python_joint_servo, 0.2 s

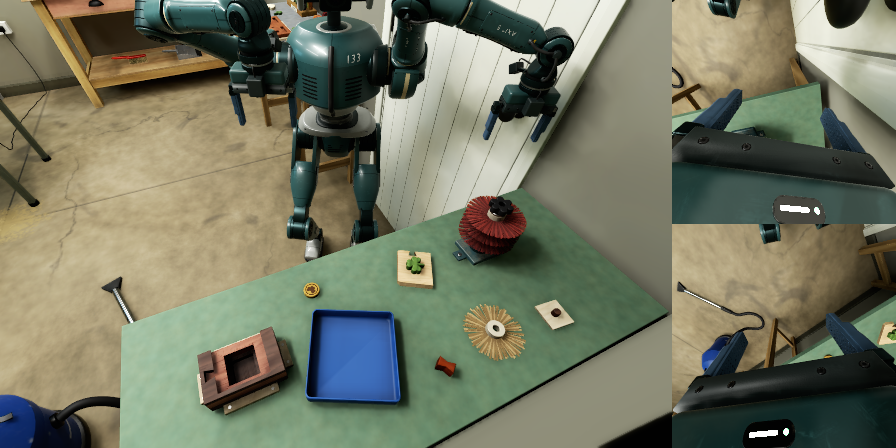R joints 132 34 -101 99 -54 97 -116, 397 -126 240, 0 0 -100, 0 100 0, 110. L joints 139 -11 108 108 44 74 98, 314 475 173, 0 0 -100, 0 100 0, 110. Torso joints 299. Base. Camera 1049 81 638, -65 -5 -75, -7 100 0
right.servo_j([2.296, 0.591, -1.768, 1.732, -0.949, 1.694, -2.022])
right.gripper.move(0.110)
left.servo_j([2.424, -0.193, 1.883, 1.877, 0.775, 1.283, 1.718])
left.gripper.move(0.110)
torso.move(0.299)
base.move(0.000, 0.000, 0.000)

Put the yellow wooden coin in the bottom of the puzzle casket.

left.gripper.move(0.070)
